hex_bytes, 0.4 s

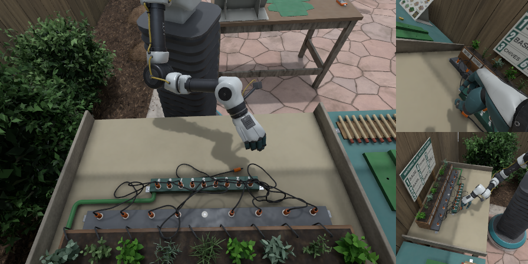R 182 639 374, 23 97 -11, 46 -20 -86, 12, tips 14 28 124, 15 66 126, 7 44 74, -10 40 66, -21 39 60. Base. Camera 758, -4 83 56, 100 4 0

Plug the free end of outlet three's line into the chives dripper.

4237CD9A682D7EBAC3E0F80080B80D800800800800800800800800800800800800800800800
